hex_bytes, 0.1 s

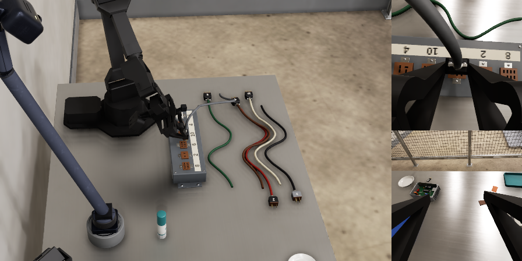R 145 1099 478, 82 49 28, 29 6 -96, 66. L 5 1219 1234, 50 86 5, 11 0 -99, 25. Camera 2159, 3 70 72, 100 -4 0

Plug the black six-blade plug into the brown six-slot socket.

8008008008008008000007E180B8117FE811814B24
